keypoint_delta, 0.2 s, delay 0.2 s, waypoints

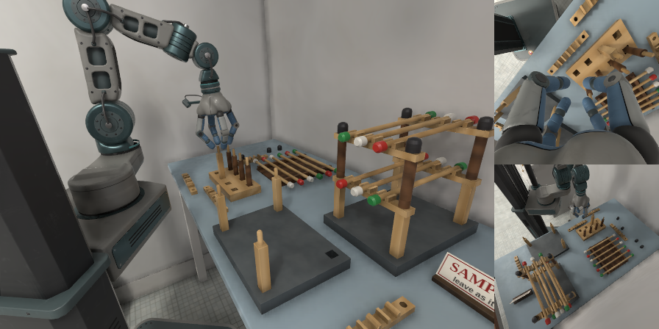R -111 226 790, 4 100 1, 90 -4 44, 39, tips 0 -29 157, 29 0 157, 0 29 157, -29 0 158. Base. Camera 431, -4 37 93, 100 10 0

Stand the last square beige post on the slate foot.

R482514583491498496499501499t500500500i500500500m500500500r499500499 B500500501
